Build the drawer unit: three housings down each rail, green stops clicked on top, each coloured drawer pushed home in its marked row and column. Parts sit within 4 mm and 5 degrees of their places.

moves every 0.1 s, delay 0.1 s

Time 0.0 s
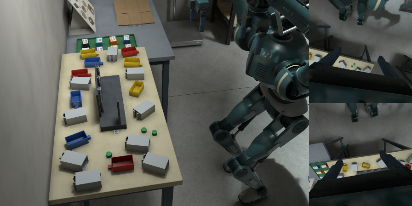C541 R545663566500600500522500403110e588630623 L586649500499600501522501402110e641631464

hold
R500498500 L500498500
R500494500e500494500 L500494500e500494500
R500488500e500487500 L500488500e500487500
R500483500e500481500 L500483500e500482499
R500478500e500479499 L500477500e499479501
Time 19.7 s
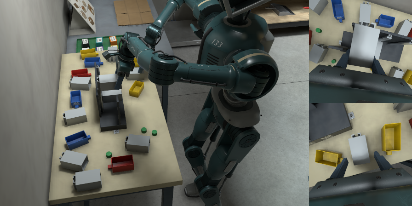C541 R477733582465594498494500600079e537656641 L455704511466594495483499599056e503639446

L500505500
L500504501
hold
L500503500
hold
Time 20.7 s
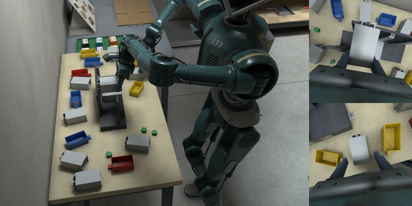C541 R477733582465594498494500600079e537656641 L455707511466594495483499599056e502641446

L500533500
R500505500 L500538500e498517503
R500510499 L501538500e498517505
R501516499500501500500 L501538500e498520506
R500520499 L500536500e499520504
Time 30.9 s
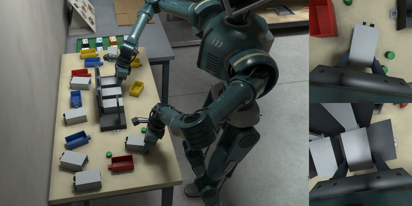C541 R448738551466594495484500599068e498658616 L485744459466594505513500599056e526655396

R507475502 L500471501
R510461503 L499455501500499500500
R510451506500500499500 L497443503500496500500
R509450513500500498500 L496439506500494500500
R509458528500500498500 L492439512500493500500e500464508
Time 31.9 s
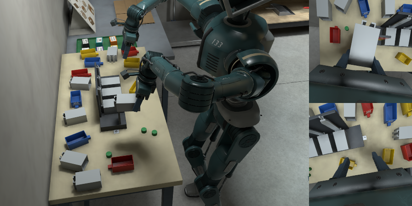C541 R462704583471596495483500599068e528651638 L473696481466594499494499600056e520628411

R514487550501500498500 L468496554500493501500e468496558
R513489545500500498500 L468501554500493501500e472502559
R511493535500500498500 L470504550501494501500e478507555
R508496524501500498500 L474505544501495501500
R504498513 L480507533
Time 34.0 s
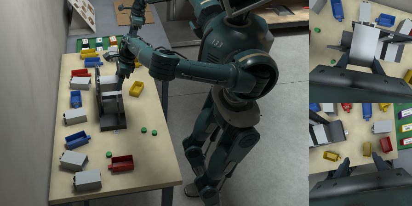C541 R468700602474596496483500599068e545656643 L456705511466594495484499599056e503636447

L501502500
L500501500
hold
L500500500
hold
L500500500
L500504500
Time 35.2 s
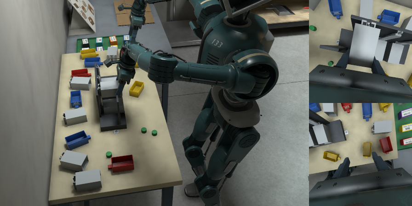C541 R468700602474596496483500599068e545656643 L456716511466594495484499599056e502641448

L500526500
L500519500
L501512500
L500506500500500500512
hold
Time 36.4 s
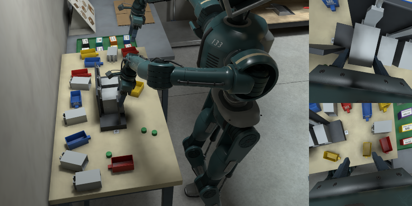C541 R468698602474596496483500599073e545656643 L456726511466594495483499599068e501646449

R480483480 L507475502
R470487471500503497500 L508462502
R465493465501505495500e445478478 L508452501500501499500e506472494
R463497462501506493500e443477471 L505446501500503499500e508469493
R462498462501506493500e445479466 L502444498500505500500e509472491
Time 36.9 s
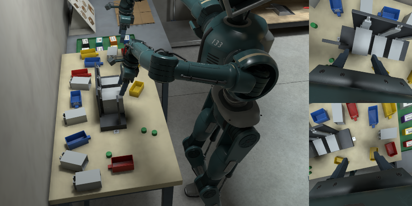C541 R452692586481598498490500599078e520646634 L460704512466594496486499599068e504634446

R462501463500507493500 L498452485500506500500e510478480
R463501463500507493500 L495465470500506500500e511485469
R466501465500507493500 L492487456500506499500e511496460
R470502469500506494500 L491506448499506499500e511506457
R477504477500506495500 L491520446499507500500e512514455
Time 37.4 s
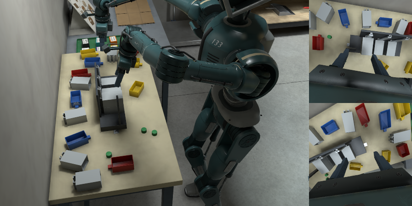C541 R433693568495600500502500600078e497640612 L457691495466594500497499600068e510628429

R485505484500505496500 L491525447500507500500e514516457
R492505492500503497500 L491527448500506500500
R498504498 L492528450500506500500
R500502501 L492530451500507499500
L492530451500507500500
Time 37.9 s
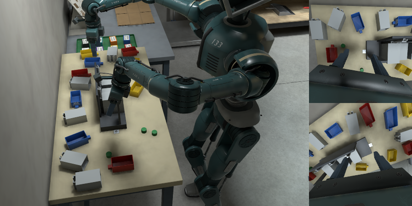C541 R429695564500600500507500600078e492641605 L451707464466594505511499599068e518638408

L492531451499506500500e516517476
L492531453499506500500e514516481
L492531458500506500500e512519484
L494530465500506500500e508518489
L496526475500506500500
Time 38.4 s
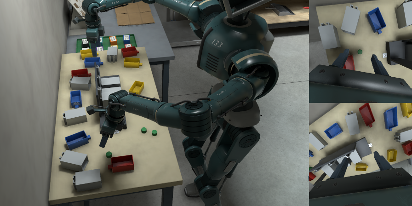C541 R429695564499600500507500600078e492641605 L448722444467594508521500598068e525648398

L498520487500505500500
L499513495
L500507499
hold
hold
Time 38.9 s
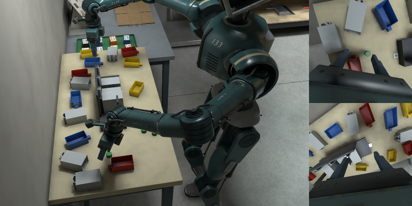C541 R429695564500600500507500600078e492641605 L447728440467594509525500597068e525652397

L500500500
L500500500500501500500
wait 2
B501500500
B510500500
B525499500
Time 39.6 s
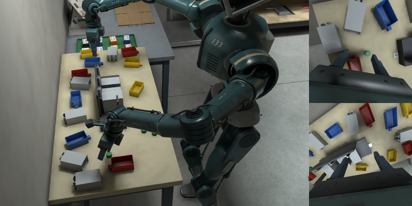C541 R429695564499600500507500600078e491641604 L447728440467594509526500596068e524652397

B540499499
B547499499
B543499499
B530499500
B513499500
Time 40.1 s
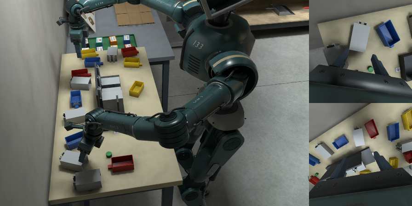C541 R406695561500600500507500600078e470641602 L424729437467594509527500596068e503652394

hold
hold
hold
hold
hold
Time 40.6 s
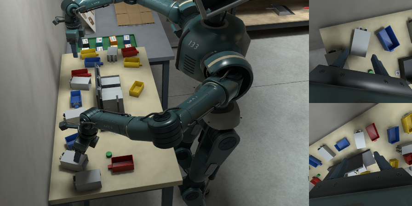C541 R407695561500600500507500600078e470641602 L425728437467594509527500596068e503652394

hold
hold
hold
R500496500 L500491500
R500494500 L499485500
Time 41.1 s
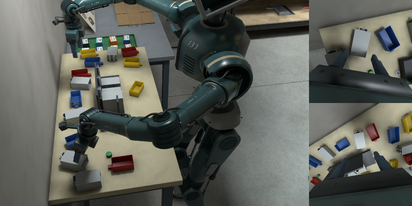C541 R407694561500600500507500600078e470641602 L425727437467594509527500596068e503651394

R500503500 L496499499
R499518500 L494519498
R497535500 L495523499
R497545500 L498514500
R499549500
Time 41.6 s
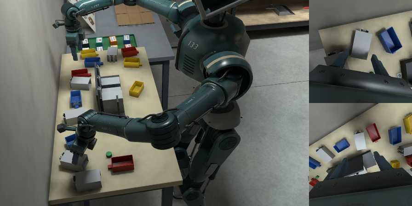C541 R406704561500600500507500600078e469646601 L423732437467594509527500596068e501654395

R499549500 L501501500
R498546500 L500500500
R499541500
R500531500
R500522500500500500500
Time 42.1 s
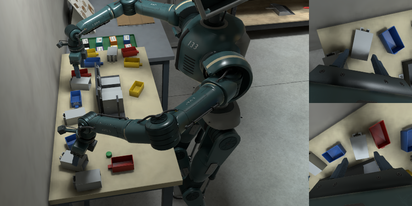C541 R406728561500600500507500600078e467656599 L423732436467594509526500596068e502655395

R499513500
R499506500
hold
hold
R501504500500501500500
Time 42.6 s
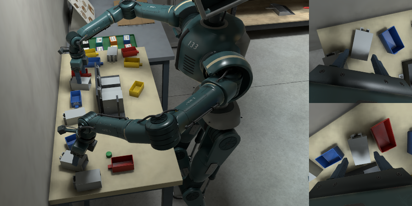C541 R405733561500600500507500600078e467658598 L423732437467594509527500596068e502655395

R502510500
R502516500500501500500
R501519500
R500520501
R500518501
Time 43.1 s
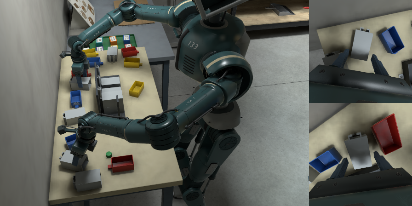C541 R406741561500600500509500600078e467662597 L423732437467594509527500596068e502655395

R500514500
R500509500
hold
R500501500
R500500500500500500470
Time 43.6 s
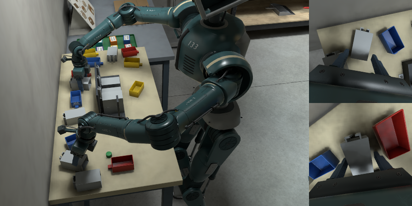C541 R406745561500600500509500600078e467664596 L423732437467594509527500596068e502655395

hold
hold
hold
hold
hold
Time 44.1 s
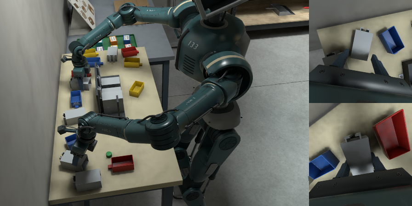C541 R406745561500600500509500600056e467664596 L423732437467594509526500596068e502655395

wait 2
R500496500
R500489500e499491501
R499473500
R500459500500499500490
R501450499500497500500
R501445499500496499500
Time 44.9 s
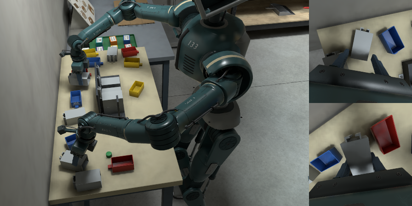C541 R406729561499600500507500600056e468655600 L423732437467594509526500596068e502655395

R503444499500495499500
R506443499500494500500
R512445497500494500500
R519449495500494500500
R531459492500494500500
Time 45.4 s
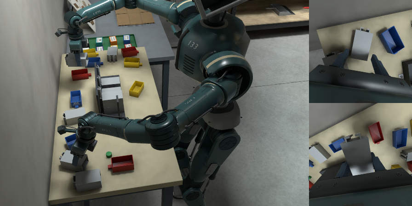C541 R411700560499600500496500600055e471643605 L423732437467594509527500596068e501655395

R542472489500495499500e515484517
R548490487500495499500
R551504486500494499500
R549512487500495499500
R544513488500496499500
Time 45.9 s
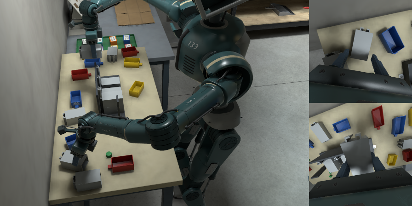C541 R433694554499600500487500599055e479640614 L423732437467594509527500596068e502655395

R532514491
R520514494500499500500
R509510497
R503506499
hold
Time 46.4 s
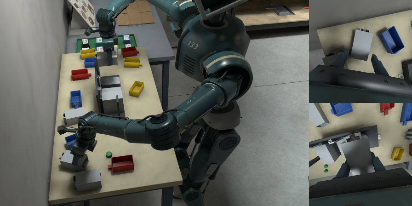C541 R445700550500600501484499599055e481642616 L423732437467594509526500596068e502655395

hold
hold
R500500501499500500500
R501501502
R502501501
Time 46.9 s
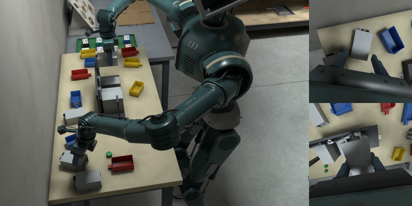C541 R446701551500600500484500599055e481643617 L423732437467594509526500596068e502655395

R501502500
R500504500
R500506500
R500507500
R500507500
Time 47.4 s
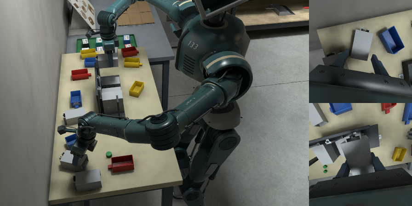C541 R446703551500600500484500599055e481644617 L423732437467594509527500596068e502655395

R500506500
R500505500
R500504500
hold
R500501500
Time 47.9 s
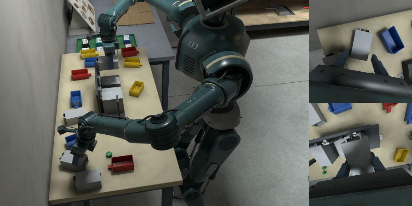C541 R446706551500600500484500599055e481645617 L423732437467594509527500596068e502655395

R500500500
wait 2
R500504500
R500510500 L500501500
R500520500 L499505501
R500529500e497508498 L498510501
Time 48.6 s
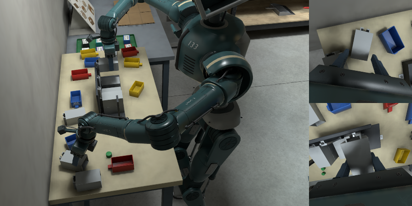C541 R446712551500600500484500599055e480646617 L423734437467594509526500596068e501655396

R500533500e497507498 L498515501
R500532500 L499519501
R500526500 L500520500
R500519500 L500517499e495507505
R500512500 L500514500e497502504
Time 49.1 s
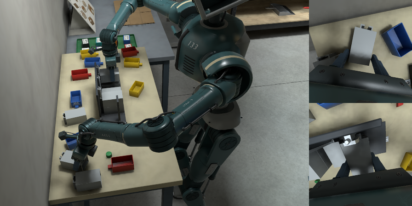C541 R446726551500600500484500599055e479651615 L422743437467594509526500596068e499660398

R500505500 L500509501e499503502
hold
hold
hold
R500501500500500500513 L500500500500500500480
hold
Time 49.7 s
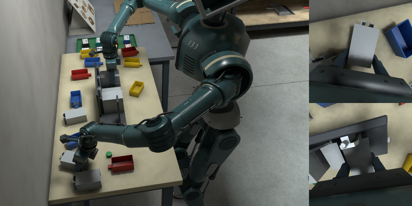C541 R446727551500600500484500599058e478651615 L422745437467594509526500596067e499661398

hold
hold
hold
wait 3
R502495500 L499495500
R503489501 L499488500
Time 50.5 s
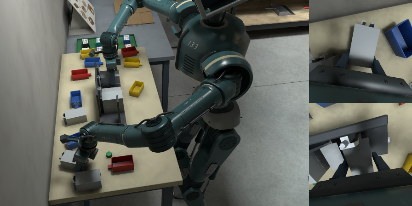C541 R446726551500600500484500599068e478651615 L422744437467594509526500596056e499660398

R506476501 L500472501500499500500
R509462501499500501500 L502459504500498500500
R507451502499500503500 L503449511500497500500
R503449505500500504500 L506448520500495500500e500472501
R499457519500500505500 L508452530500494500500e496470507
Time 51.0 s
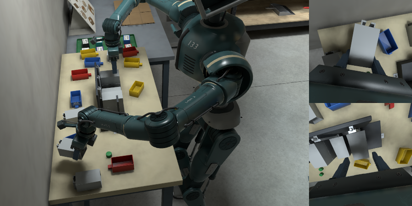C541 R449704553494600499484500599068e484645620 L424720443466594507521500598056e501650396

R497468535499499505500 L511459538500494500500
R496482548499499505500 L513465545500493500500
R496493553499500506500 L514471548500493500500
R495500554499500506500 L514477551500493500500e484483525
R495503554500500506500 L515481553500493500500e482482531
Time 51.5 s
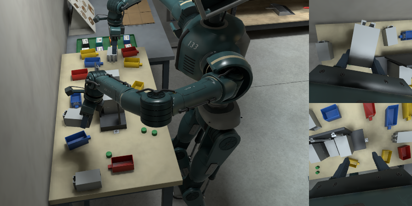C541 R447697576485599497483501599068e505649634 L431705465466594503509500600056e495638406

R496505550500500506500 L516483554500494500500e482485534
R496505545499500506500 L516485554501494500500e483486537
R497504535500500505500 L516486554501493500500e484487541
R498503525500500504500 L516485555501493501500e486487544
R498503513 L516487554500493501500e488490546
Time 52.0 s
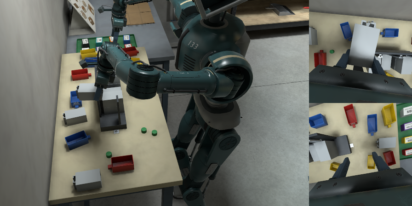C541 R446699598475597496483500598068e522655640 L441696497465594499496499600056e486630426

R499503504500500501500 L516487554500493500500e490492549
L516490555501494500500e493493551
L516494554501494501500
L515501550500495501500
R500500500 L513508543500496500500
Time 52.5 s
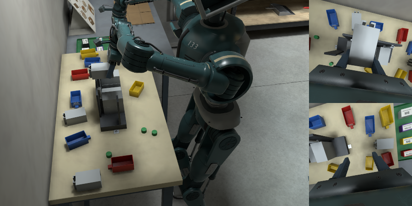C541 R446700598475597496483500598068e523655640 L450694525466594495485499599056e483628453

L508515528501497500500
L504518514
L501514504
L500507501
L500503500
